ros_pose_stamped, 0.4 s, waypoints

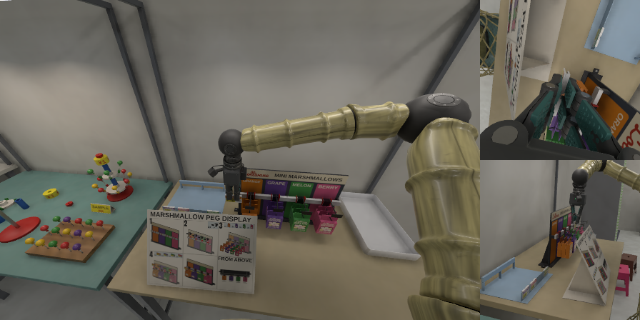R 591 24 299, 2 1 -100, 99 -11 2, 7. Base. Camera 139 -1 760, 84 0 -55, 0 -100 0
pose: {position: {x: 0.5911, y: 0.0245, z: 0.2993}, orientation: {x: 0.745, y: 0.667, z: 0.011, w: 0.006}}
gripper: {position: 0.0072}
base: {forward: 0.0000, left: 0.0000, turn_left: 0.000}

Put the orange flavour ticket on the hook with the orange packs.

pose: {position: {x: 0.5571, y: -0.0316, z: 0.2918}, orientation: {x: 0.745, y: 0.667, z: 0.007, w: 0.006}}
gripper: {position: 0.0049}
